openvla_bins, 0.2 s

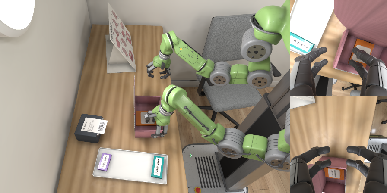R 65 -119 1184, -22 61 76, 97 11 20, 36, tips 18 -26 131, 18 26 130, -18 26 131, -18 -26 131. L 41 150 985, -29 60 75, -32 -80 51, 63, tips 18 42 147, 18 -37 147, -18 -38 147, -18 37 147. Base. Camera 976, 5 -62 -79

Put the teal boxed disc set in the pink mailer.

128 128 128 128 128 128 72 128 128 128 128 128 128 128 128 128 128 128 128 130 155 107 143 104 79 116 128 126 128 128 129 128 128 130 128 128 127 128 128 128 128
